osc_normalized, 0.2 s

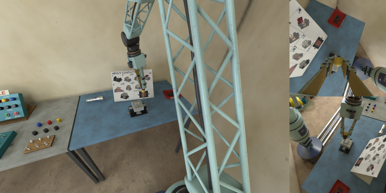R 745 -52 280, -5 -20 -98, -97 -20 9, 32. Base. Head -20 38. Camera 61 180 725, 74 -27 -61, -34 -94 0

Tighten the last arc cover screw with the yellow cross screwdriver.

[0.000, 0.047, 0.009, 0.053, 0.096, 0.416, 1.00, 0.000, 0.000, 0.000, 0.000, 0.000]
